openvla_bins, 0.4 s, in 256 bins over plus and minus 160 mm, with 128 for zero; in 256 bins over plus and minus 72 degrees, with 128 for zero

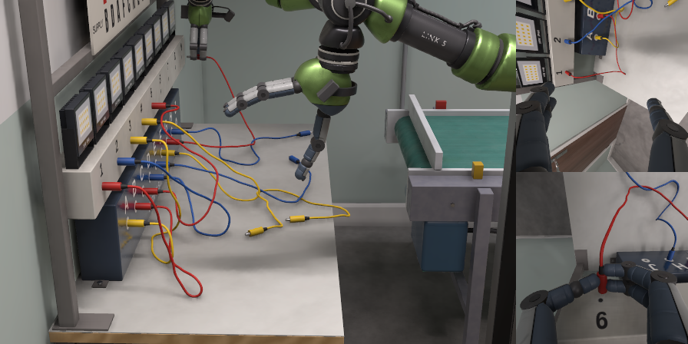R -148 -278 1937, -5 95 32, 4 32 -95, 4, tips 0 -11 126, 12 10 130, -12 11 129. L 16 -49 1170, -70 67 23, 71 64 28, 126, tips 0 75 145, 12 -74 147, -12 -74 147. Base. Camera 645, -2 -93 -37

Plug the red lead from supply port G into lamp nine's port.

121 128 130 129 132 129 0 128 128 128 128 128 128 128 128 128 128 128 128 128 128 128 255 128 128 128 128 128 128 128 128 128 128 128 128
